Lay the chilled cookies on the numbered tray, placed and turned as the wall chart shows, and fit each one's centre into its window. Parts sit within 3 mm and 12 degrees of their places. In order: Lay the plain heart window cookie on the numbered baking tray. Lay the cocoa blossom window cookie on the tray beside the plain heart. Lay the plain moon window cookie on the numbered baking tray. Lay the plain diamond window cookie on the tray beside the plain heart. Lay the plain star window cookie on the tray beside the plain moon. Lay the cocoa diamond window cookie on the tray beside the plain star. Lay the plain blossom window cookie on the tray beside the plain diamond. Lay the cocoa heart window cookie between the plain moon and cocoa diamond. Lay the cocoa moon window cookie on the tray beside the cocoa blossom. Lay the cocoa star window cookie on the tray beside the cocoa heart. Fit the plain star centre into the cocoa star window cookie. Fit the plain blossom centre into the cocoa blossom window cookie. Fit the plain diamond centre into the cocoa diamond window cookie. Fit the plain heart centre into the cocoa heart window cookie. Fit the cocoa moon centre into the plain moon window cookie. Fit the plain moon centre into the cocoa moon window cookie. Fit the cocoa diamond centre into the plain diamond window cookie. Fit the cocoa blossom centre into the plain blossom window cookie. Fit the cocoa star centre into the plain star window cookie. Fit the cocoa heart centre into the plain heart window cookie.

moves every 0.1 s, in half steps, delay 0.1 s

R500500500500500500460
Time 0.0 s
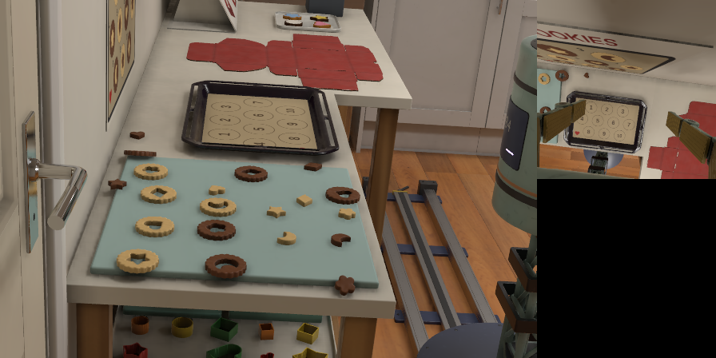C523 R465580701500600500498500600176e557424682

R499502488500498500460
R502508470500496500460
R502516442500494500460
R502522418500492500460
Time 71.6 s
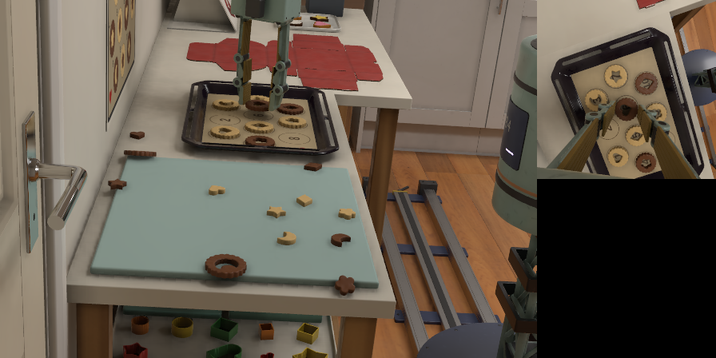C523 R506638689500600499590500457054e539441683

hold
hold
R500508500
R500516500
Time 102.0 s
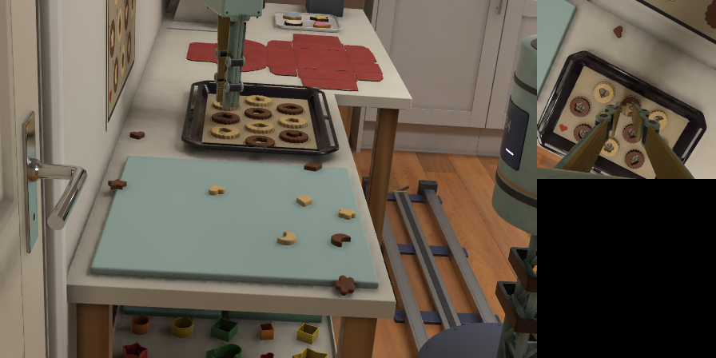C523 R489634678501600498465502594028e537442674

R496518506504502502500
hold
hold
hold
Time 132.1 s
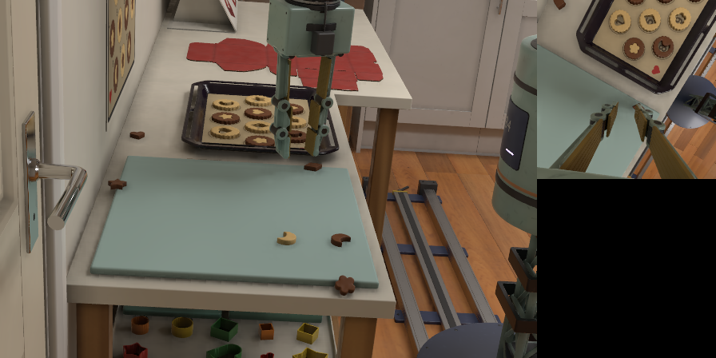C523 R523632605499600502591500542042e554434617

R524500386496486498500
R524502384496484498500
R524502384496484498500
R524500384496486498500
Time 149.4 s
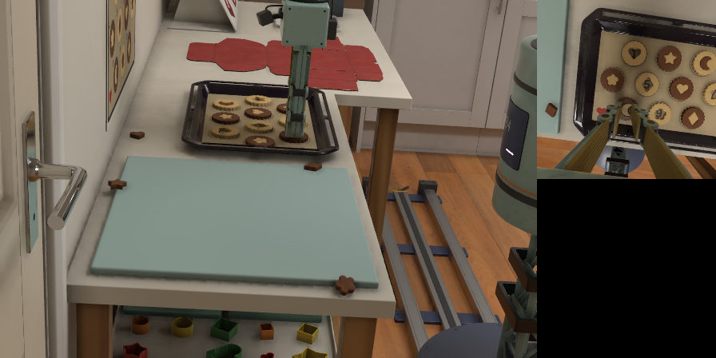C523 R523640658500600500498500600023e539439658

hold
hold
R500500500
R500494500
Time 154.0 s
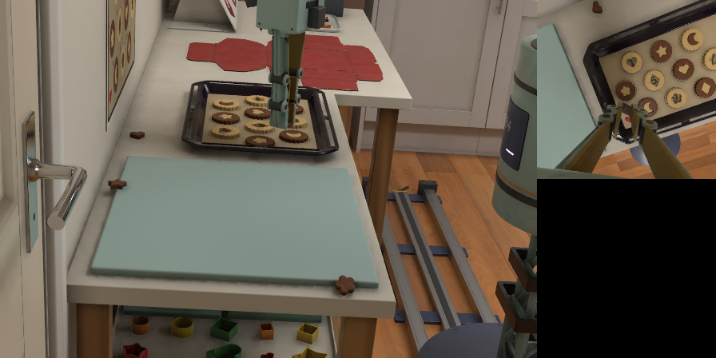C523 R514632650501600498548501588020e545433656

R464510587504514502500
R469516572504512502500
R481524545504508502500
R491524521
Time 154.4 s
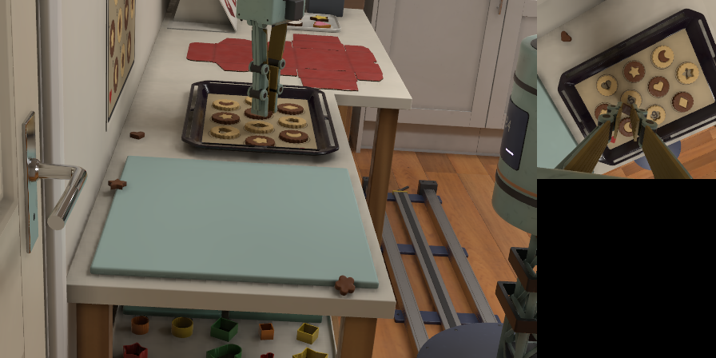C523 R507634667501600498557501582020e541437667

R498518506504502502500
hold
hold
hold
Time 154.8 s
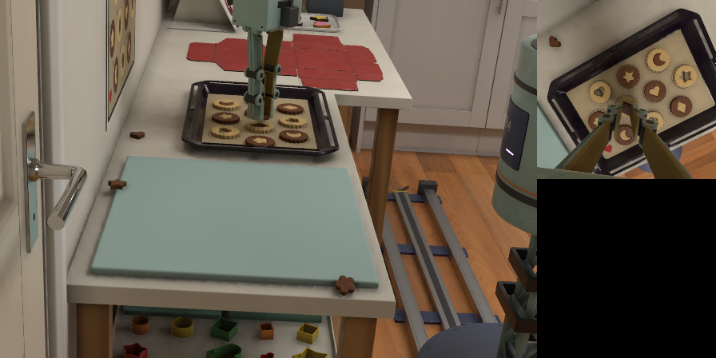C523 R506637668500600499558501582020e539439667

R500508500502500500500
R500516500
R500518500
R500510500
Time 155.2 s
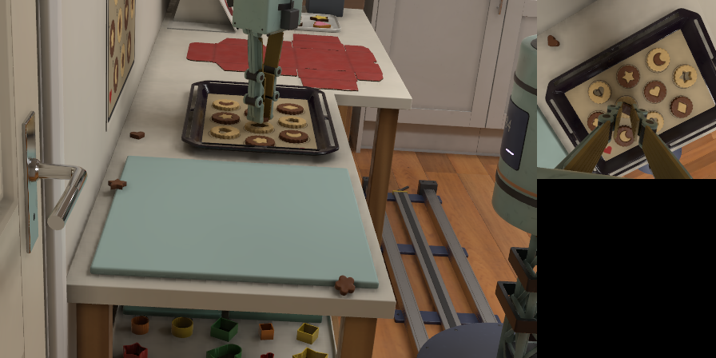C523 R506639668500600500558500582020e537441667

R500506500
R498506500
hold
hold
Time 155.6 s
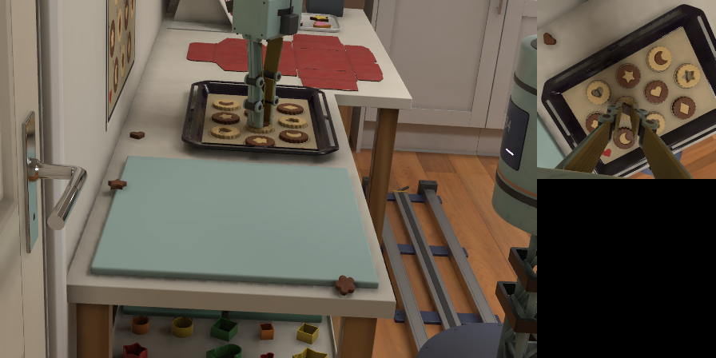C523 R506640668500600500558500582020e536442667

hold
R500500500500500500507
hold
hold
hold
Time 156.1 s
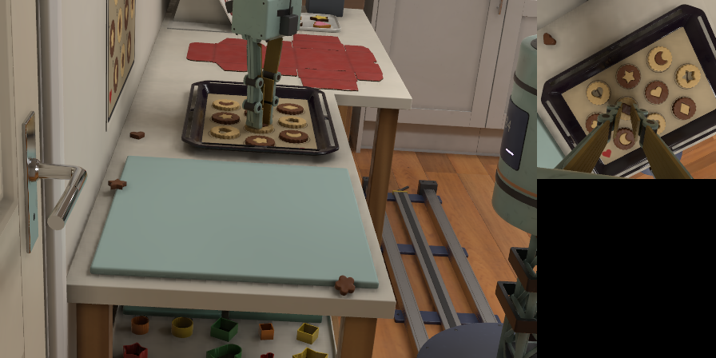C523 R506640668500600500558500582027e536442667

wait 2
R500498500
R500492500
R501480492500502500511
R504464478500506498500
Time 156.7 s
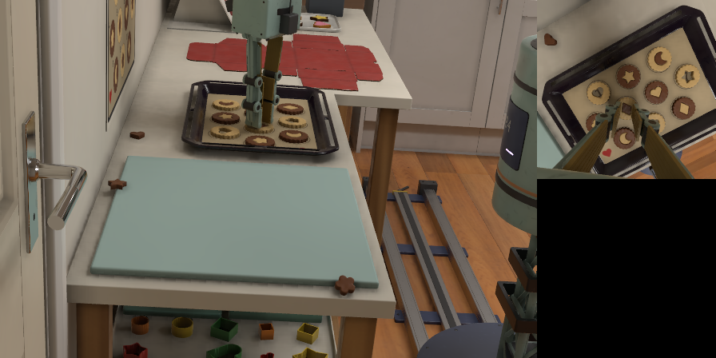C523 R506638667500600500559500581027e538440666

R511460451500510496500
R515470421501512492500
R517486399503512488500
R519496390505512484500
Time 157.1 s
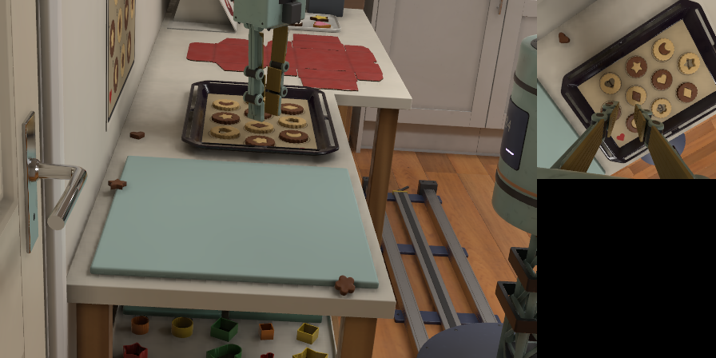C523 R509632653504600502564496577038e542436654

R520500388507510485500
R520500388507510485500
R522500388507510487500
R519502390507510489500
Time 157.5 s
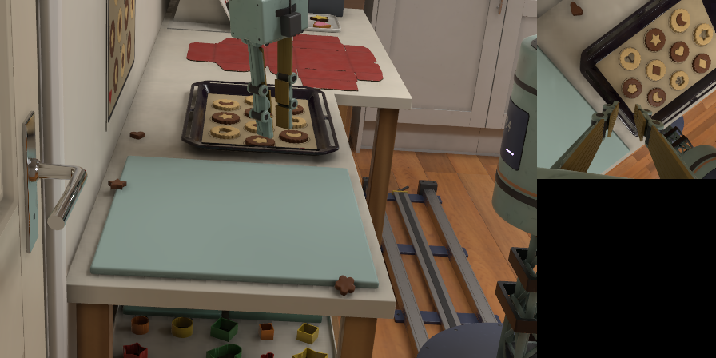C523 R513632630514599508569484571038e543438634

R521502390509510491500
R521502390512510493500
R521502390512510495500
R521500390514510497500
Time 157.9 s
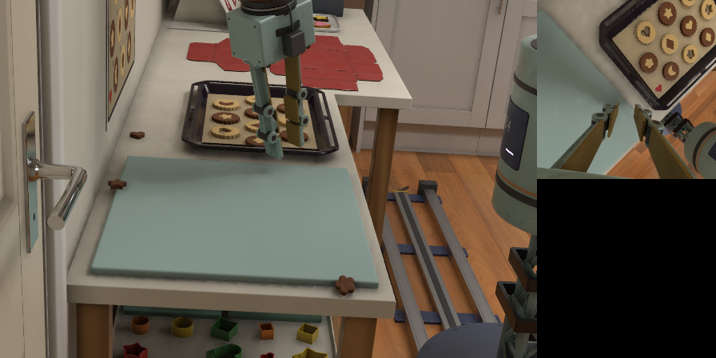C523 R517632607519597517573475563038e546443613

R519502390514510499500
R518502388514510501500
R519502390514510503500
R521500390514512505500
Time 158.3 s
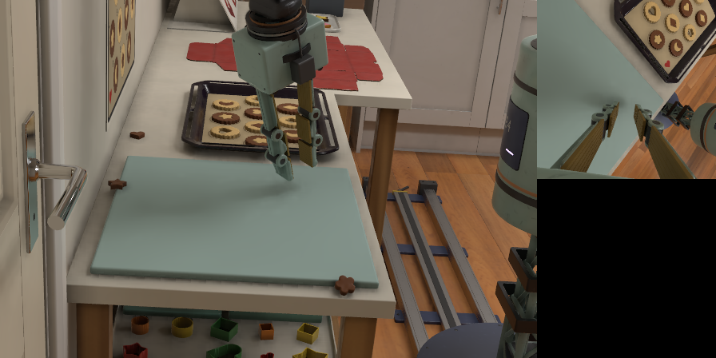C523 R521632585520594527578468554038e552448593

R521502390515512507500
R519500390515512509500
R519502390515512511500
R519502390515512513500
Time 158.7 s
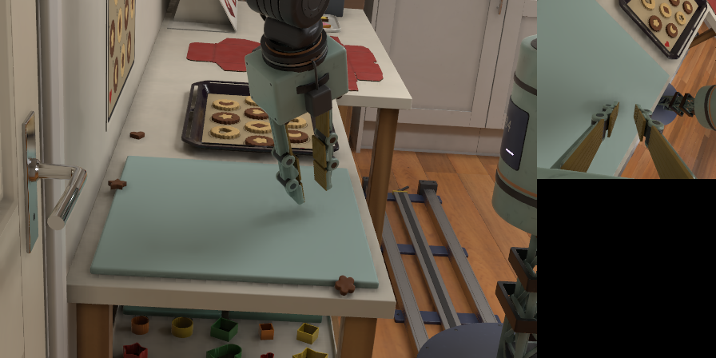C523 R526632562516591537584467543038e559455574

R519502392513512515500
R519502392513514515500
R519502392511514517500
R518502388511516521500
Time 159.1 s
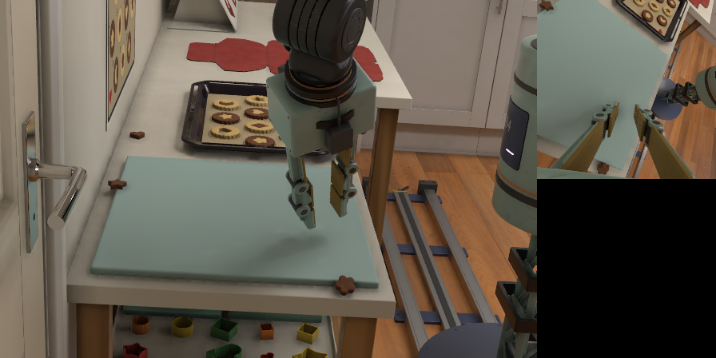C523 R530632539510589545591473531038e568464557

R519502390510516523500
R517504393510516523500
R515510403507514522500
R516518417507514520500
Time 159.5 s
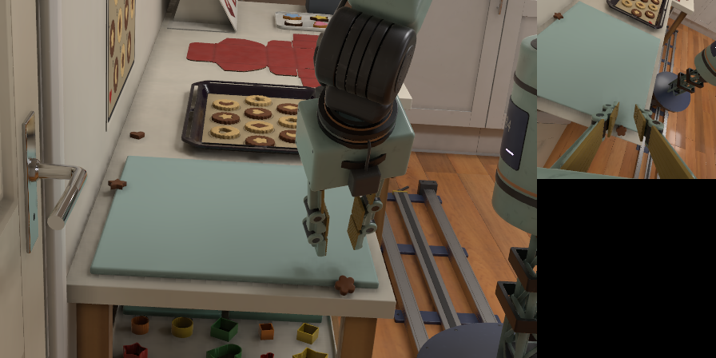C523 R534632517502586552597486518038e577475542

R512524443505512516500
R504528478505508510500
R500522500502506506500
R498512504
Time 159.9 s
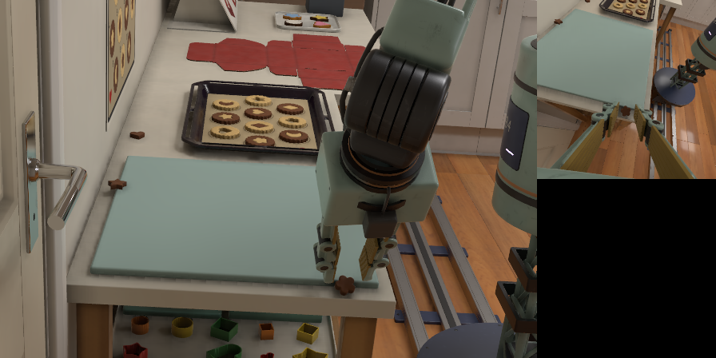C523 R536637510499583556599494511038e580485535

R498504504
hold
hold
hold
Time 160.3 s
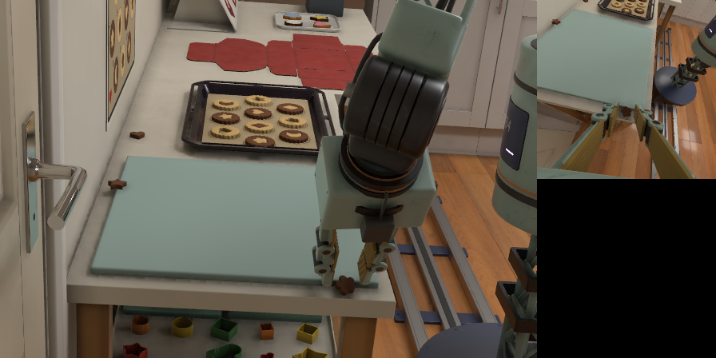C523 R535638510499583555599494510038e580484536

R500498498502494496500
R500498498501486490500
R500500498501478486500
R500500500501472482500
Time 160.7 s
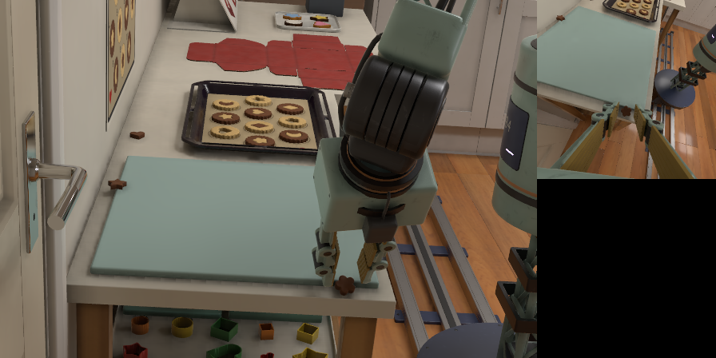C523 R535637510499583556597488519038e580485535

R500500500501470480500
R500498500502468478500
R500498500502468478500
R500498498502468478500
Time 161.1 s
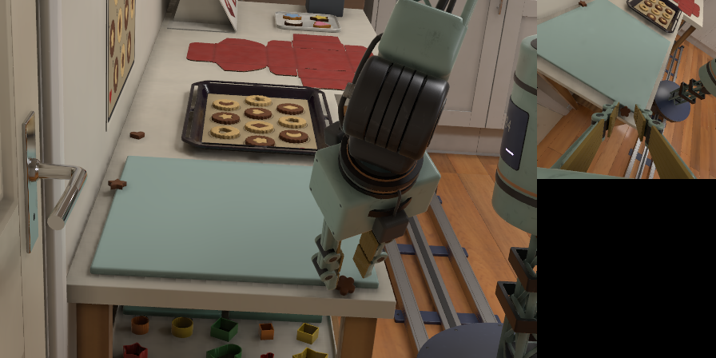C523 R535637510499583556588473540038e580485535

R500498500500468478500
R500498498500468478500
R500498498500468478500
R500500498502468478500
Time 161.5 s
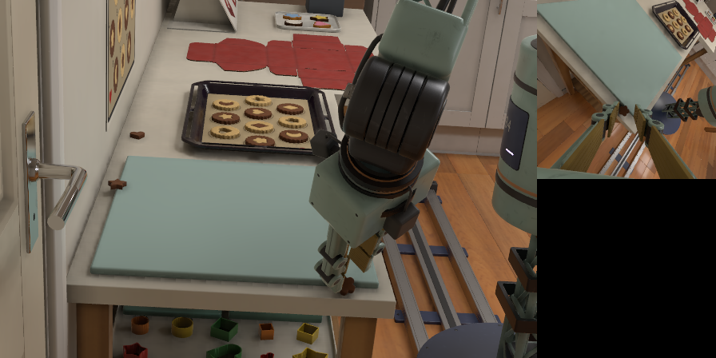C523 R535636509499582557570460559038e580485535

R500500500502468478500
R500500498500468478500
R500498498500468478500
R500498498500468478500
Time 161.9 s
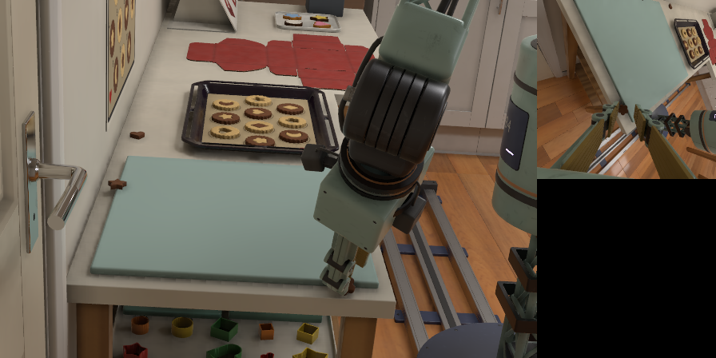C523 R535636509499582557547450573038e580486535

R500500498502468478500
R500498498502468478500
R500500498502468478500
R500500498500468478500
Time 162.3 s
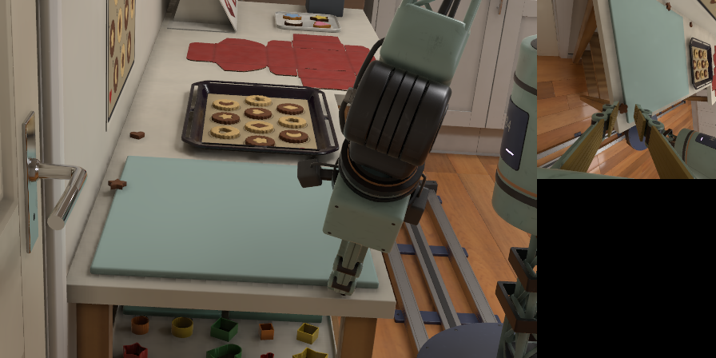C523 R535636509499581558520443580038e580487534

R500500498500468478500
R500498498502468478500
R500500498502468478500
R500502496502468478500
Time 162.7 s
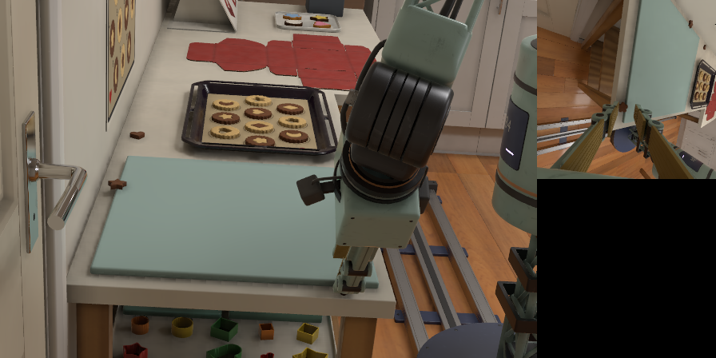C523 R535636508499581559491441580038e581488533

R500500498500468478500
R500502498500470476500
R500502500502470476500
R500504500502468478500
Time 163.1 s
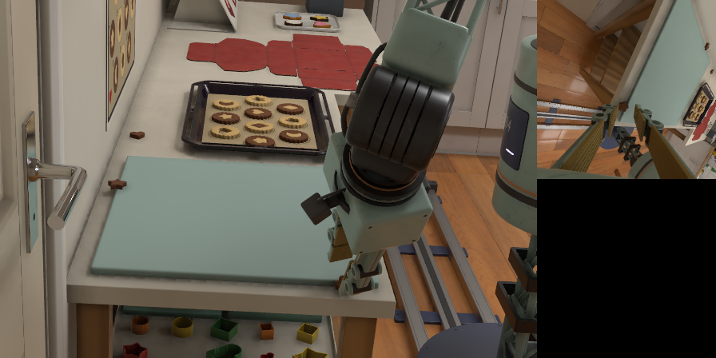C523 R535636508499580560463444574038e580489533

R502502500502468478500
R500500502502470476500
R500502502502470476500
R500504502502470476500
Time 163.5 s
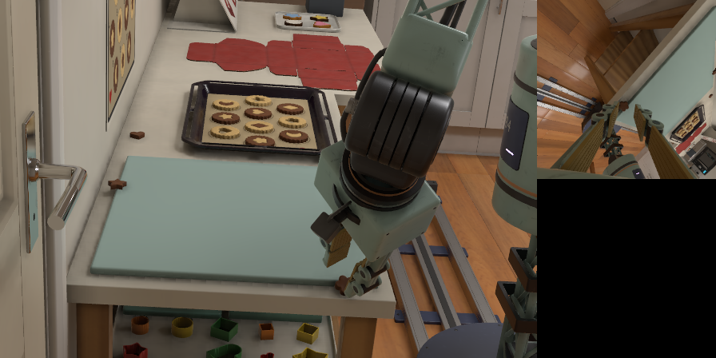C523 R535637508499579561438452562038e580490532

R500502500502468476500
R500504500502468476500
R500502502502470476500
R500502502500470478500
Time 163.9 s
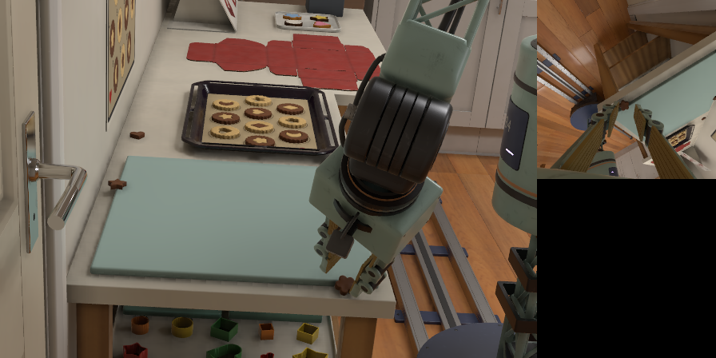C523 R535637508499579562416466542038e580492532

R500502502500470476500
R502500502502470476500
R498502500502470476500
R500502500502470476500
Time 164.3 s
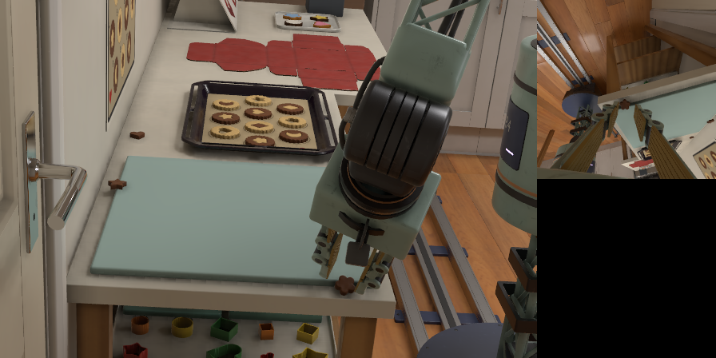C523 R535638509499578563405480525038e580492531

R500500502502470476500
R500502502502470476500
R500502502500474478500
R500502500501478482500
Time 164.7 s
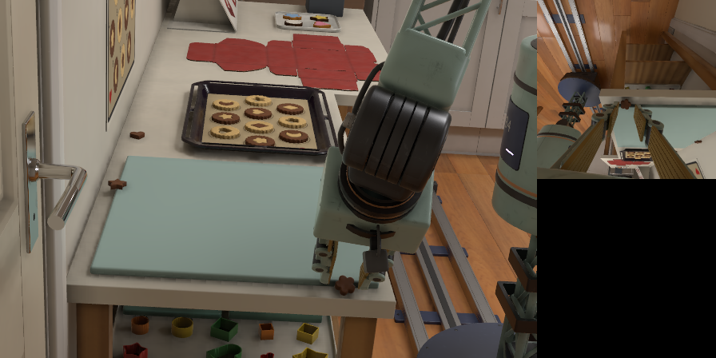C523 R535638509500577563400497503038e580493531

R500500500501484486500
R500500500501488490500
hold
hold
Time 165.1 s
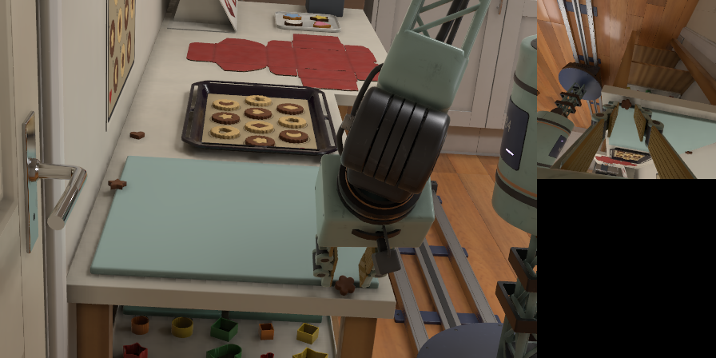C523 R535638509500577564400504494038e580494531

hold
R500506506500498498500
R501512510498496498500
R501512510
R501508508
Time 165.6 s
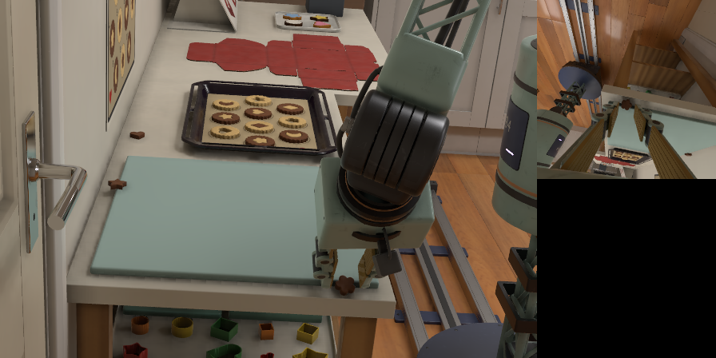C523 R535640510499577563400505493038e580494531

hold
R498502502
R500500500
R500502500500500498486
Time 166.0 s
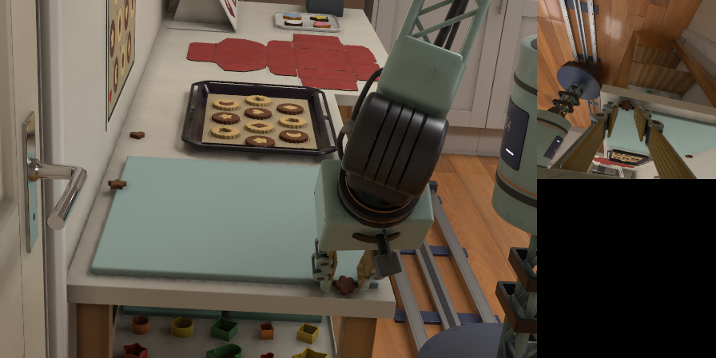C523 R535641511499577563400505493038e579493531

hold
R500500500500500500500
hold
hold
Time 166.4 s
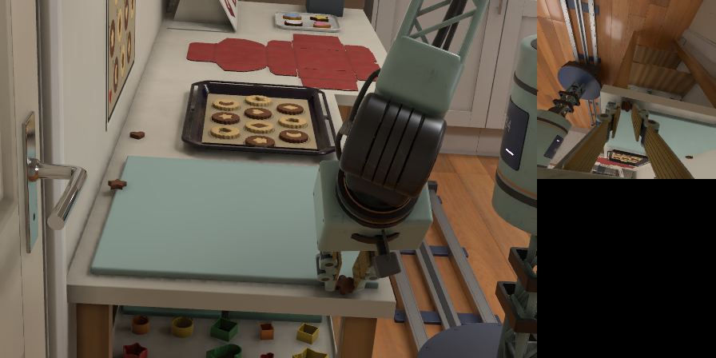C523 R536641511499578563400505493026e579493531

hold
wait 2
R500492494
R499482490
R498466498494502500500
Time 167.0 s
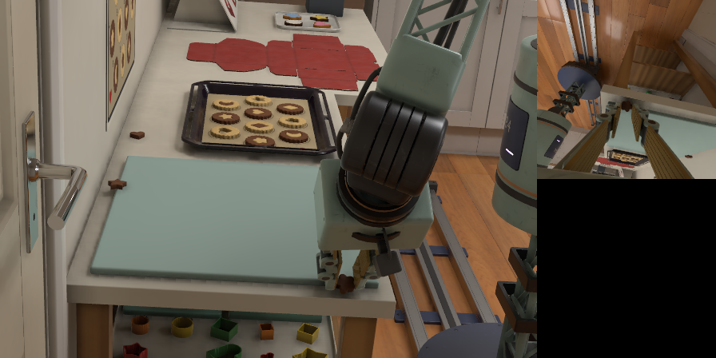C523 R535639510499578563400505493026e580493532

R497456520490504501500
R496458560488508497500
R494476593488512495500
R492490615489516493500
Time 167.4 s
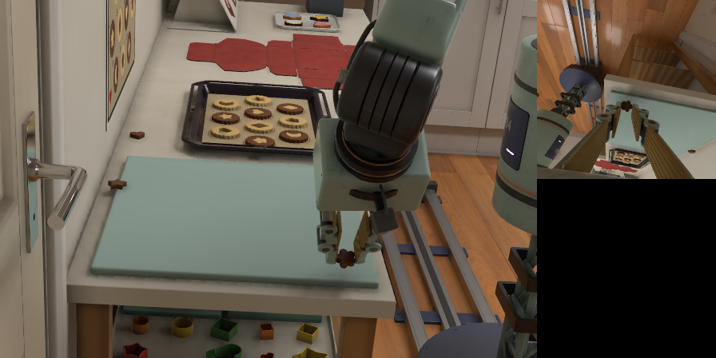C523 R535632521503582557400506497026e577477541

R494494619489518493500
R494498619489518493500
R494500617490520495500
R494500617490522495500
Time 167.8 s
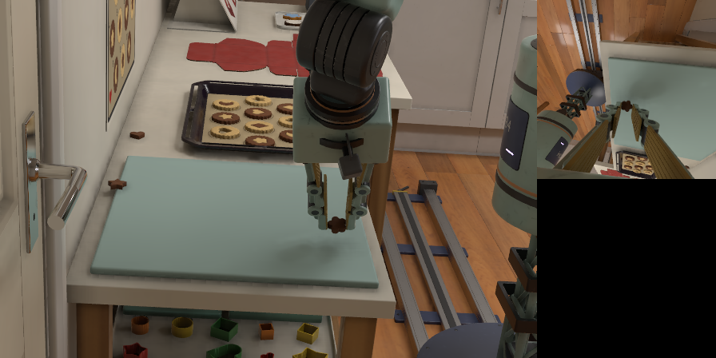C523 R533632545512586549401509508026e568464558

R494498617490524497500
R494498619490524499500
R494498619488524499500
R494498617488526501500
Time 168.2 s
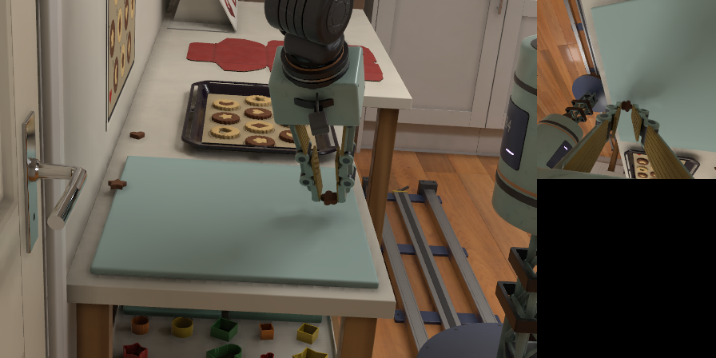C523 R532632570521590538404512524026e559453577

R494498617490526503500
R494498615490526503500
R492500617490528505500
R492498617490530507500
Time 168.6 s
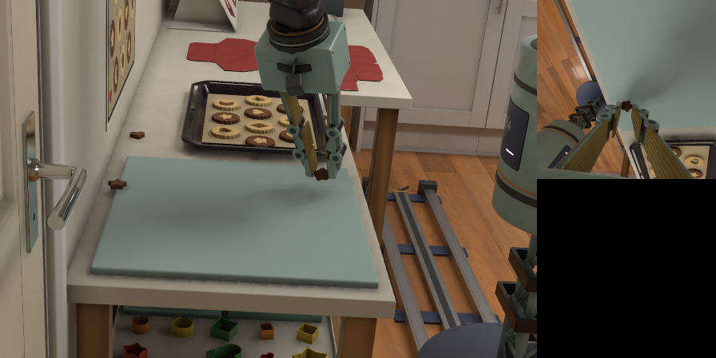C523 R530632594525593526410513541026e551445598

R494498617492530507500
R494498617493530509500
R494500617493530511500
R494498617495532510500
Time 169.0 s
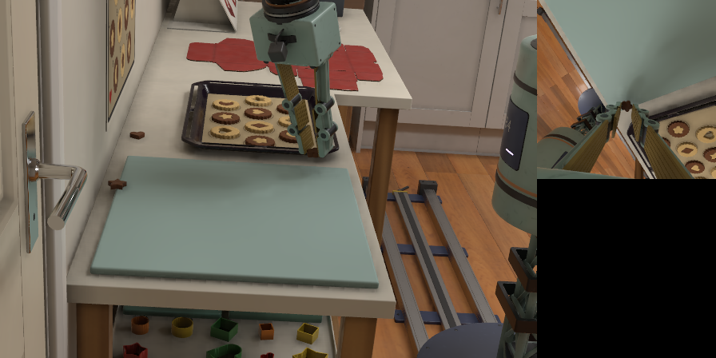C523 R529631618523596513421511560026e546439622

R494500617497532512500
R492500615497532512500
R494498617497532514500
R494500617499532514500
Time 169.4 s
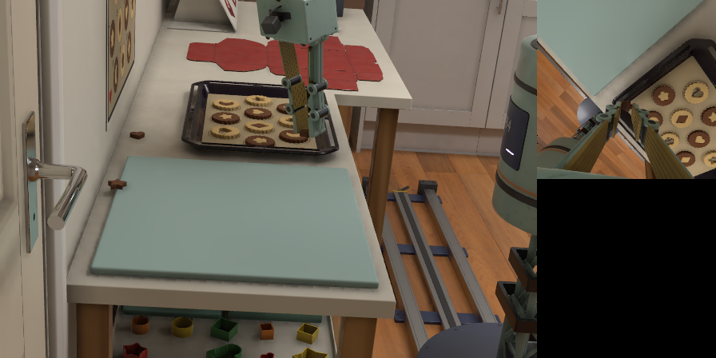C523 R527631643517599503436509577026e545434646

R494500617501532516500
R492500615503532518500
R494502613503530516500
R495508601505526514500
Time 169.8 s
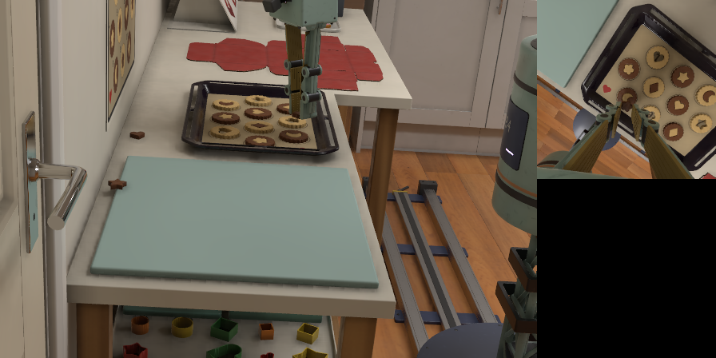C523 R526632667506600498455504589026e546432668

R494514585505522512500
R498522554505516508500
R498526528
R499520508504500500500
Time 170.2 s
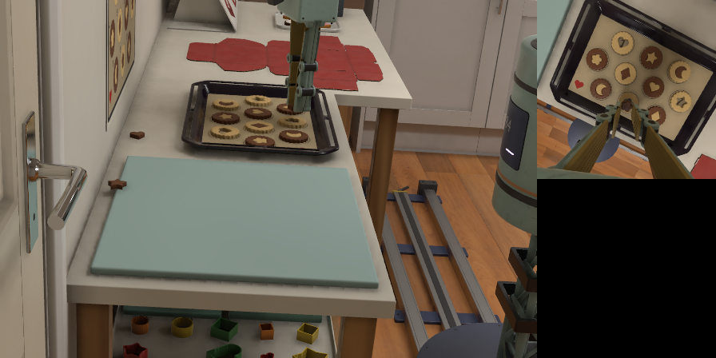C523 R525636680500600499467501594026e544435678

hold
hold
hold
R498510500
